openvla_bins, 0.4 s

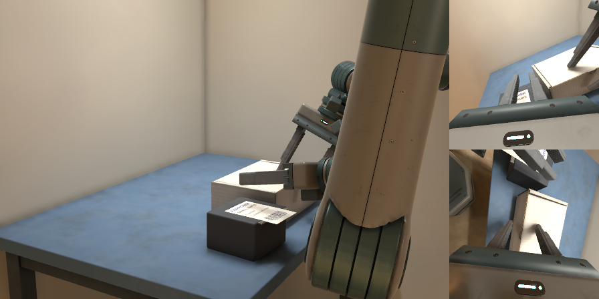R 151 73 1170, -47 86 17, -79 -50 35, 64. L 54 59 1051, -76 7 64, 64 4 76, 28. Base. Camera 412, 0 -98 -22

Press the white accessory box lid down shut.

127 95 129 130 130 127 128 161 132 93 59 130 183 57 128 128 128
